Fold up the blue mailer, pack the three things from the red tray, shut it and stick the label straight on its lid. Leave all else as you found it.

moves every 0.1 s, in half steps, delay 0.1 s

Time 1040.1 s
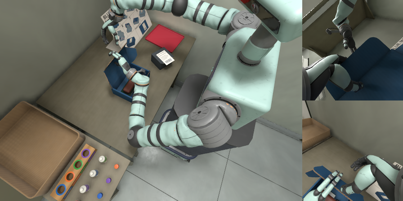C564 R459629389511589456414530540054t513506604i518573606m503573605e543601425 L460647380422529555524596483047t513487604i519426605m503429605e496650277

R507540496 L501508494507500507500
R507536496 L501508494506500508500
R505532497 L499508496504500507500
R505526497 L498506497503500505500
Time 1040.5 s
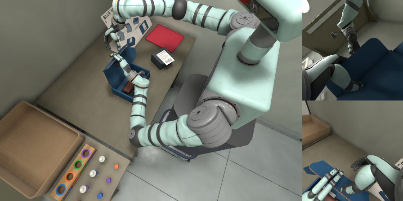C564 R460638388511589456413530540054t513506604i518573606m503573605e544607426 L460649379420522557518598487046t513487604i519428605m503429605e498652277

R502516496 L498504497
hold
R502500499 Lt500499500
Lt500498500i499504500
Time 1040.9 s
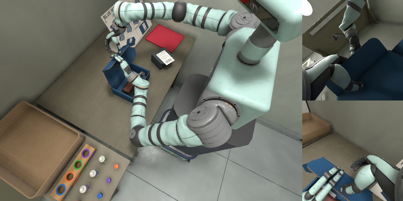C564 R461641388511589456414530540054t513506604i518573606m503573605e545608426 L461649379420520557516598488045t513487604i518429605m503429605e498652277

Lt500493499i499509500m500505500
Lt500492499i499509500m500506500
Rt499499500 Lt501491499i499510500m500506500
Rt499500500 Lt501491499i499510499m500506500
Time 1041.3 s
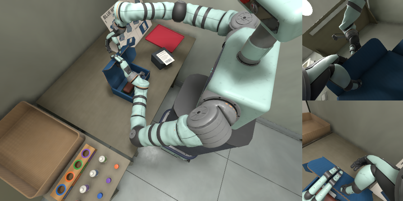C564 R461641388511589456414530540054t513505604i518573606m503573605e545608426 L461649379420520557516598488030t513478603i518436605m504435605e498652277

Lt501491498i500510498m500506499
Lt500491498i500510498m500506499
Lt500492498i500510498m500506499
Lt500493498i499509499m500505499
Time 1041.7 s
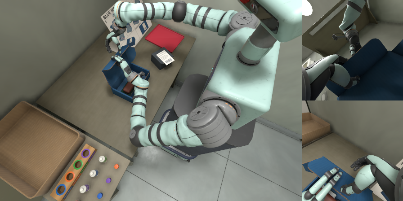C564 R461641388511589456414530540054t512506604i518573606m503573605e545608426 L461649379420520557516598488014t514469602i518444604m504442604e498652277

Lt500493498i499509498m500505499
Lt500494498i499509498m500504499
Lt501494499i500510498m500504500
Lt501494499i500510498m500504500
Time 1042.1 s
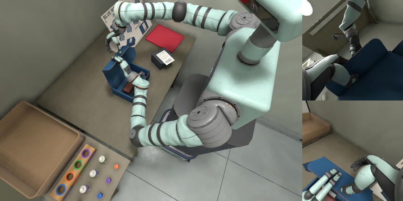C564 R461641388511589456413530540054t512506604i518573606m503573605e545608426 L461649379420520557516598488002t514462600i517447604m504447603e498652277

Lt501494498i500512497m500505500
Lt501493497i499513496m500506499
Lt501492496i499514495m500506498
Lt500494498i499512496m500505498
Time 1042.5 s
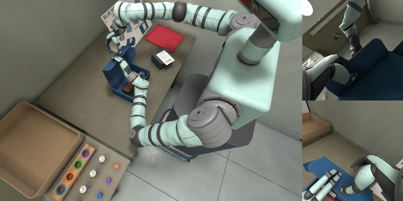C564 R461641388511589456413530540054t512506604i518573606m503573605e545608426 L461649379420520557516598488000t515459599i518449604m503449604e498652277

R496506501498500497500 Lt500498499i500506498m500502499
R489518505494500492500i500501500 L496500498t500499500i500501500m500501500
R491524504492500488500t500497500i500503500m500503500 Lt500501500i500499500m500499500
R500522500493500490500t500499500i500501500m500501500 Lt500499500i500501500m500501500
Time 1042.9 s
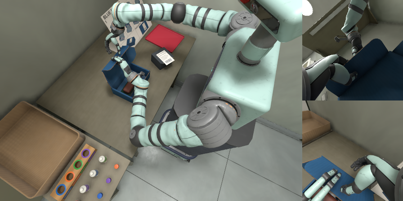C564 R459645389516586452415537539056t512505604i518574606m503574605e543609423 L460649379420520557516598488000t514460600i518447605m503448604e498652277

R508520497494502492500t500496500i500503500m500504500 L499502498t500500499i500501500m500500499
R511522495494502492500t500501501i500501500m500499500 L502502499m500501500
R512524492493500490500t500502501i500499500m500499500 L502504499t500505500i500495500m500494500
R513524491492500488500t500503501i500501500m500499500 L500504500t499515503i500491500m500491501
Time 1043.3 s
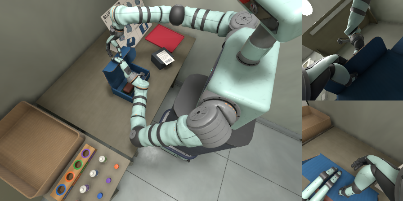C564 R461650388523582447419547536063t513498604i518575606m503574605e542611421 L460651379420520557516598488005t514463600i518446605m503446604e498652277

R513520494493500490500t500506500i500496500m500497500 L500506500t499516504i500493500m500493501
R509514496497500495500t500506500m500497500 L502506499t499514504i500494501m500495501
R508510497t499511500m500496500 L503506498t499510502i500496500m500497500
R507508496t499508501i500496500m500497500 L503506498t499508501i500495500m500495500
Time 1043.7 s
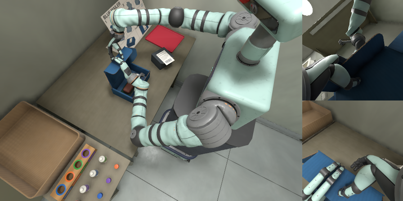C564 R463653387527579445421551535060t514499604i518572606m503572605e542612421 L461652379420520557516598488027t513478604i518438605m503439605e499653277

R507508496504498502500t499512501i500496500m500495500 L502504499t500507501i500496500
R508510497505498504500t499502501i500496500 L502504499t500510500i500492500m500491500
R506508498503500505500t500507501i500499500m500499500 Lt500509500i500494500m500493500
Rt500508500i500499500
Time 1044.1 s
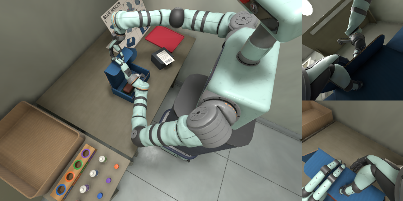C564 R464654386525581447420548535053t513502605i518568606m503568605e543614422 L461654379420520557516598488046t513489604i518430605m503430605e500653278

R502500499 Lt500505500
Lt500502500
hold
Rm500499499
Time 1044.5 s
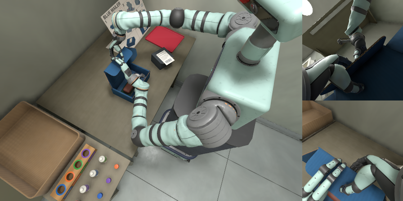C564 R463655386525581447420548535050t514505605i518567606m503568605e543614422 L461654379420520557516598488050t513492604i518430605m503430605e500653278

hold
L500498500
hold
hold
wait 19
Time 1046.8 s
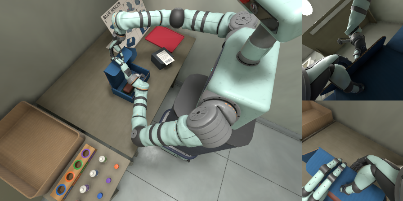C564 R463655386525581447420548535049t513506605i518567606m503567604e543614422 L461654379420520557516598488050t513492604i518430605m503430605e500653278

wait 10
L526500485t500501500i500498500m500498500
R503498498501500502500 L552504470e517514474
R508492494504500507500t499504500i500501500m500502501 L567502460500498500500e522518464
R511486495507500510500t499501500i500504500m500504501 L569498452499498496500e526518456
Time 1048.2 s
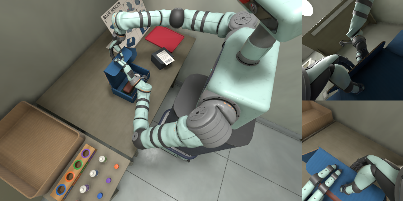C564 R464654386525581447419548535048t513506605i518567606m503567604e544614423 L468655374420520557516598488052t513493604i518428605m503428605e503656272

R506482498506500508500t500496500i500509500m500509501 L537488444494496484500e514506445
R498480501503502505500t500499500i500504500m500504500 L501474440489494473500e502492441
R492478503504502507500t499494500i500507500m500507500 L482468440487494470500e496484443
R492474503507500510500t499497500i500503500m500503500 L477466443486492471500e493480450
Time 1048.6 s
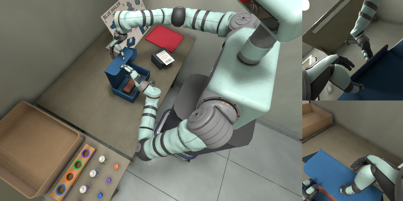C564 R464651386520584450417542538058t513503604i518574606m503574605e545612424 L473652362423536552531593483053t513493604i518428605m503428605e504655259

R495474503507500510500m500503500 L475466445486492471500e493480457
R496474505506500508500t500503500i500499500m500498500 L475466445487492470500e491478461
R496476505504500507500t500505501i500499500m500499500 L478466445487492470500e490476463
R495474503503498505500t501515500i500493500m500495499 L476468449488494472500t500501500i500499500e488472467
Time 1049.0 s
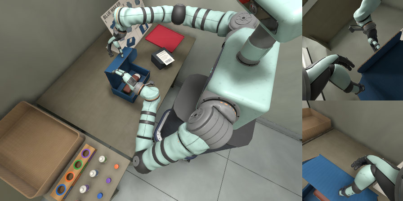C564 R462646387514588454415535539063t513501604i518576606m503576606e545610425 L468646349431558543553581476053t513493604i518428605m503428605e503650249

R493464504499498498500t501525498i500485500m500491499 L469476468493506471500
R494456506493498493500t501527496i500483499m500490499 L465484490497516471500
R505470518494490502500t499492499i500503499m500501500 L461488499500520471500t500501500
R517488529497480517500t499483501 L461488499500520471500
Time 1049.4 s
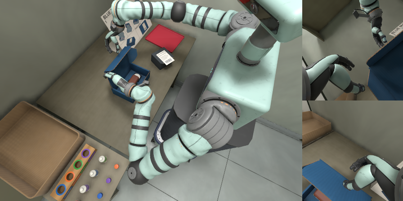C564 R460638389516587453413535535028t513524603i518562605m503568605e544606425 L459642343452575545569564467054t513494604i518427605m503428605e496638242

R523496535497476524500 L464488500500520471500
R524498537495476525500 L465490502500522471500
R523500538496476522500 L468494502498526472500
R522500536496476522500 L471496503498528475500
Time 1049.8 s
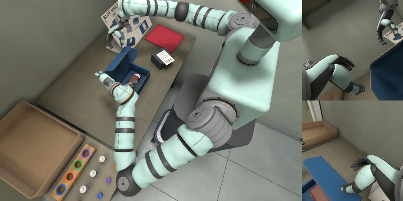C564 R464638396510587453404521519053t512506605i518572605m503573605e553613433 L453641343475582551574550456054t513494604i518427605m503428605e490622237

R522498533497476524500 L473500506498528479500
R522498533497476524500 L478506510498530482500
R522500536496476522500 L484510513496534483500
R522500536496476522500 L487512513496534486500
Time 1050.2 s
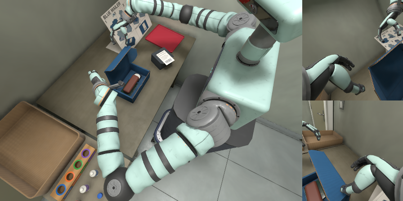C564 R468639404503587452400504501054t512506605i518572605m503573605e561620438 L448643345500586552569538438054t513494604i518427605m503428605e485607238

R522500533496476522500 L487512513498532489500e476462535
R522500533496476522500 L488512515496532491500e484516534
R522504533497476524500 L492512517496534491500e487550542
R521514532498478523500 L494514516498536489500e487554549
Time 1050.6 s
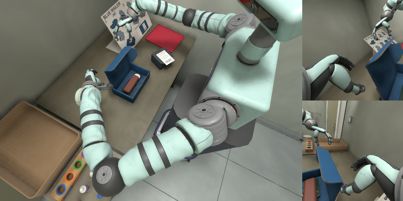C564 R473639413496586448403483480054t512506605i518572605m503573605e567626439 L444647349522586546552529420054t513494604i518427605m503428605e481607246

R519540521498484516500 L494518516498534489500
R517564508498490508500 L495522518498532489500
R513564501 L500526514498524494500
R511550498500498500500 L507532510498514497500
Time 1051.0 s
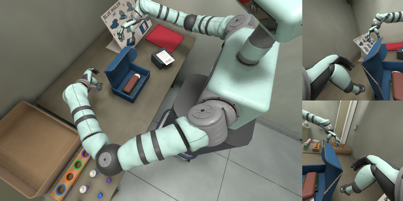C564 R476650416493585447407476472054t512506605i518572605m503573605e571634437 L443651352537585538535525410054t513494604i518427605m503428605e478616257

R507526496 L508520504
L504504499
hold
L502498499
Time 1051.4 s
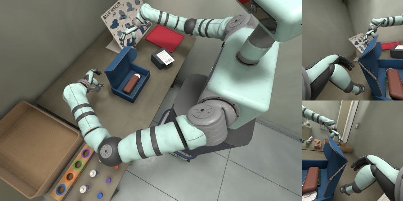C564 R476655415494585447407476472054t512506605i518572605m503573605e571636436 L444655353540585536531524408054t513494604i518427605m503428605e478617259

hold
R503498501
R501498502
hold
hold
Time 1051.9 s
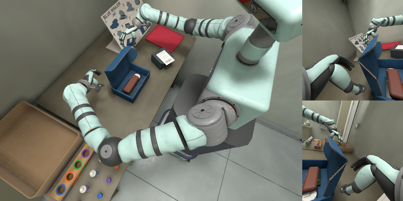C564 R476656416494585447407476472054t512506605i518572605m503573605e571636436 L444656353539585536532524408054t513494604i518427605m503428605e478617259

R501506487498502501500 L511504509503500501500
R499514477498504501500 L520512516502498499500
R502510477493510497500 L522510514500490493500
R506502479490516492500 L521504510499484488500
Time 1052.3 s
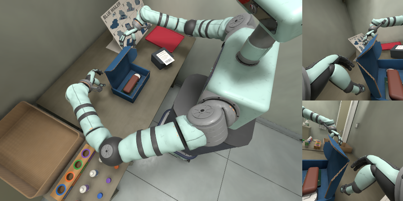C564 R476658412493584446406476474054t512506605i518572605m503573605e572638434 L446658355540584537533524409054t513494604i518427605m503428605e479619259

R509500477488522489500 L524500508498478482500
R508500473486524486500 L527498508496476479500
R507500474486520483500 L525498512494480480500
R502500477490514485500 L521500513493484483500
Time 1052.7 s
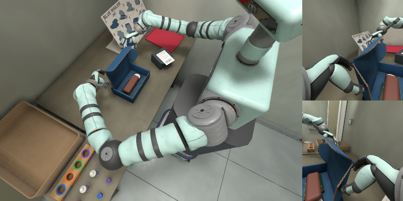C564 R477659407492579439402484492054t512505604i518572605m503573605e576640435 L451658357545579542551516415055t512494604i518427605m503428605e479616256

R502500474496506491500 L523500513493494490500
R509498470499496496500t502501500 L529500512496504498500
R520500472503492505500 L533500502503508508500t502499500
R529502476507490517500t503501500 L535500491510510515500
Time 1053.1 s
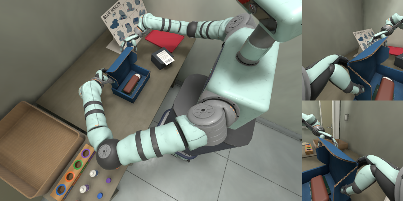C564 R478659401495578438401489495055t511505604i518572605m503573605e576641435 L456659360548578540553511416055t511495604i518427605m503428605e478615256

R534506480507492524500t503501500 L537504483515508519500e517520467
R536510481506496530500t503501500 L536510481522504522500t503499501e523530463
R533512485504496531500e549550470 L535512484524504522500
R533516485504494531500e546550465 L535516484523506521500
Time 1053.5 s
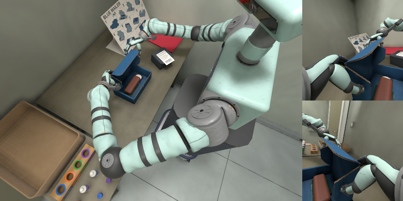C564 R485661397482579441405470489054t513506604i518572605m503573605e587650431 L463661357538579549546529416055t513494604i518427605m503428605e483621248

R531520484502494532500e544546466 L532520483523506521500
R529522486502492532500e541542463 L529522486525506519500
R527524487504492531500e534538458 L527524487525508519500t501500500
R526526488503490529500 L524526486525510519500
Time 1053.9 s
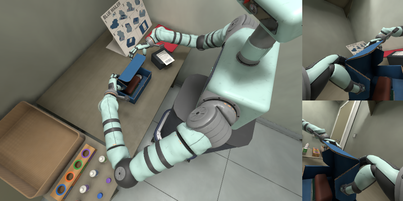C564 R491666395467574442416449483054t514506604i518573605m503573605e597659423 L469665354528574561536551422055t514494605i518426605m503428605e495637242

R524528489500488529500i500499501 L523530487523512521500i500501500
R522530490502488528500t500501501 L521532488522512519500i499502500
R516524492502490525500 L516526492519510514500t500499499
R511518495502492518500i500498500 L513518494515508512500
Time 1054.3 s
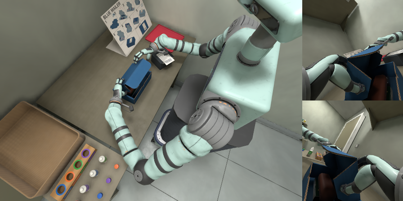C564 R495672392456566440431432476055t514506605i518574606m503573605e601665414 L474672351524567571520568429055t514494605i518426605m503428605e508653245

R507510496501496509500t499501500i500501500 L508510497t499499499
R503502498499498503500t499506500i500497500m500498500
R502498499i500496500 Lt499499500
Rt500505500 Li501502501
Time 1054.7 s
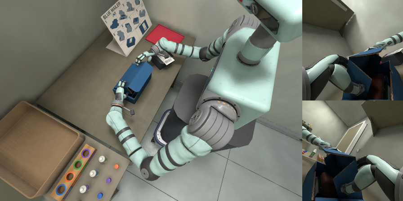C564 R496674392454564438436428473053t513507605i518574606m503572605e601666412 L475674351523564573516572432055t513495604i517427605m503428605e510655246

Rt500505499i500495500m500498500 Lt500499501
hold
Rm500498500 Li500503500
R502496499502500499500 L502496499
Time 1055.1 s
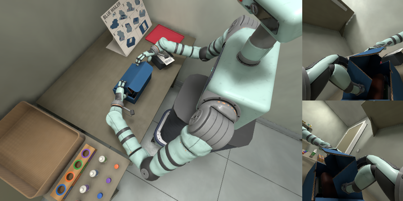C564 R496674392454564438436428473049t513509604i518573605m503570605e601666412 L475674350523564573516572432055t513495605i518427606m503428605e510655246

R503494501505500489500t500501500i500499500m501500500 L492482491t500498500i500499500
R504490502510502479500t500499500i500501500m500502500 L482468483498502501500t500492500i500502500m500502500
R504490499511502473500t500498500i500501500m500503500 L478468488493502504500
R506490498511500473500t501497500i500501500m500503500 L480474499486502507500t500492500i500503500m500504500
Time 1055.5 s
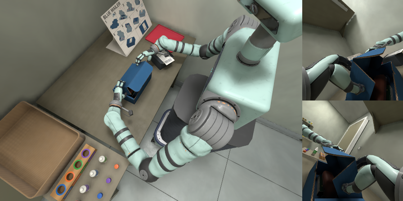C564 R497673392461572442428437470051t512509604i518575605m504570605e601662420 L472670348523565572515571431050t513491605i518428606m503428605e507651244

R504488499513500472500t501497500i500502500m500503500 L486482512478504510500t500492499i500505499m500505499
R506490501513500472500i500501500 L488488522470506513500t500498500i500503500m500504501
R506490501508502476500t500495500i500503500m500505500 L488490525467506515500t500494500i500507500m500508501
R504490499506504477500i500503500 L489492527467506515500t500492500i500511500m500511500
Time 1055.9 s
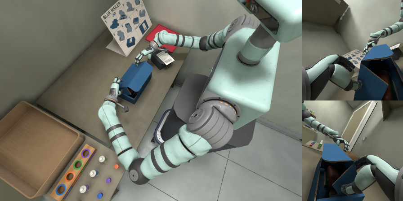C564 R498671392477583449417456466057t512506604i518578605m504574605e598655429 L468667351519580557507557418039t513484604i518432605m503433605e495639246

R504490499507506478500t500496500 L491492526468506514500t500497500i500512500m500511500e442434532
R503490498506504479500t500497500i500502500m500502500 L491490526468506514500t500497500i500506500m500506500
R503490498502506477500t500497500i500503500m500503500 L490492528467506515500t500495499i500504499m500502499
R503490498502508474500 L489494531467506515500t500491498i500505498m500502499
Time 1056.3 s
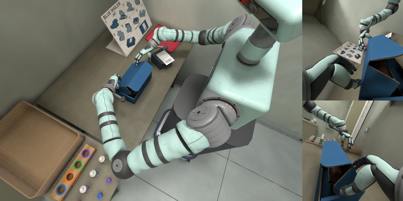C564 R499670392490588453409472468066t512501604i518582605m504578605e594649434 L465667356512593535498536407023t513479605i518444606m503444606e483625254

R505488497503506476500 L491498540467506515500t500499500i500502500m500501500
R505488497502506477500t500497500i500502500m500502500 L493504550468506514500t500497500i500502500m500501500
R503490498501508476500t500497500 L498516569474504512500t501486495i499509497m500505498
R502490496501510476500m500502500 L503526587484504508500t500498500i500501500m500501500
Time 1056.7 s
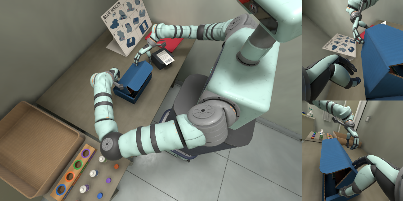C564 R500668392504589455404490473072t512498604i518586605m504582605e589643438 L462668366503599511491511401015t513474604i518447605m503446605e477619272

R502488496499510477500i500499501m500501501 L507534594491504504500t500504501i500497501m500499501
R505488497498508475500t500497500i500501500m500502501 L509540590495502503500
R504490495498510475500m500502501 L511546567
R503490493497512478500 L512552543
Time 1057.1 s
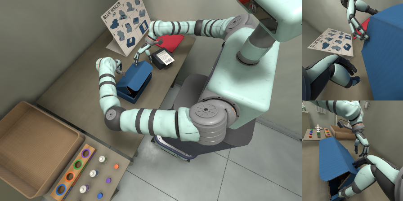C564 R500666392518586453402511482079t512495604i518587605m504586605e584637441 L463679387500600503488503401016t513475604i518446605m503446605e480623294

R503490493496514476500 L511554517
R501490494494516477500t501498500m499500500 L510548501500500500500
R502492492494520484500i500499500m499499500 L505528497
R505496489492524491500e505508497 L503506498
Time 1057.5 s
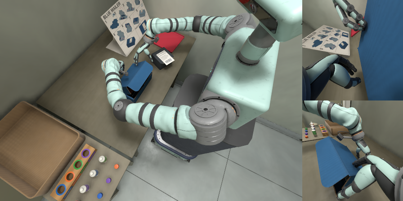C564 R500665391525582448403525492080t513493604i518587605m504588605e581634442 L465689389501600503488503401017t513475604i518446605m503446605e484628299

R506496491490528492500
R505496489491530494500t500502500i500498500m500496500
R504498488493530497500t500504501i500497501m500498501
R502500484496532501500t500511502i500493502m500496501
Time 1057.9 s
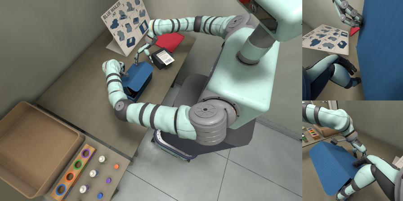C564 R501664388516577438405529511080t513493604i517585605m504588605e584636442 L465689389500600503488503401017t513475604i518446605m503446605e484628298

R499500484498534504500t499500500i500499500m500496500
R497500481498532504500i500501499m500495500
R487502463502520506500t500501500i500501500m500499500
R478502445504506507500t500508501i500497501m500498501
